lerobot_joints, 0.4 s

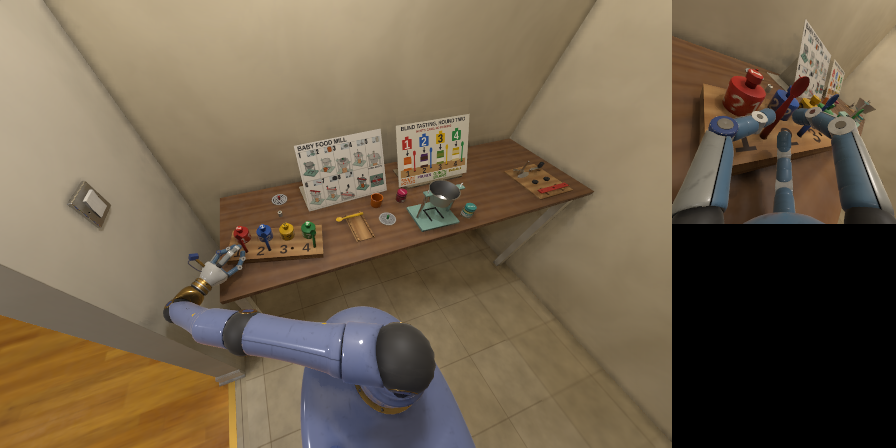R joints -68 100 -32 26 -49 92 -151, 550 375 87, 75 -66 -3, -66 -75 4, 24, tips 0 -20 147, 17 10 146, -18 10 147. Torso joints 566. Base. Head -14 50. Camera 15 133 786, 62 -16 -77, -24 -97 0
{"j1.pos": -68.1, "j2.pos": 99.7, "j3.pos": -32.2, "j4.pos": 26.0, "j5.pos": -48.7, "j6.pos": 91.9, "j7.pos": -151.2, "grip.pos": 17, "thumb_x.pos": 0.0, "thumb_y.pos": -19.9, "thumb_z.pos": 146.7, "index_x.pos": 16.9, "index_y.pos": 10.0, "index_z.pos": 146.1, "middle_x.pos": -17.6, "middle_y.pos": 10.2, "middle_z.pos": 146.8, "t1.pos": 565.7, "forward.pos": 0.0, "left.pos": 0.0, "turn_left.pos": 0.0, "pan.pos": -14.1, "tilt.pos": 50.0}

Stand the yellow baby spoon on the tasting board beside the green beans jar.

{"j1.pos": -71.8, "j2.pos": 91.8, "j3.pos": -32.1, "j4.pos": 37.3, "j5.pos": -48.9, "j6.pos": 89.6, "j7.pos": -150.0, "grip.pos": 17, "thumb_x.pos": 0.0, "thumb_y.pos": -19.8, "thumb_z.pos": 146.7, "index_x.pos": 16.6, "index_y.pos": 9.9, "index_z.pos": 146.1, "middle_x.pos": -17.4, "middle_y.pos": 10.3, "middle_z.pos": 146.8, "t1.pos": 565.7, "forward.pos": 0.0, "left.pos": 0.0, "turn_left.pos": 0.0, "pan.pos": -14.0, "tilt.pos": 50.0}
